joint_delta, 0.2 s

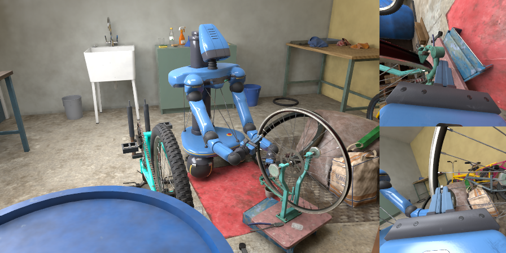R joints 15 49 48 110 -103 110, 668 -158 534, -3 95 31, 99 8 -14, 5. L joints -16 34 57 47 -54 29, 701 -98 239, 41 -73 -54, -27 47 -84, 0. Torso joints 10. Base. Camera 1730 -1416 1270, -76 53 -38, 58 81 -2

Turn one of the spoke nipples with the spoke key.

R483472472596526461495 L500500501501501500500 B500500500
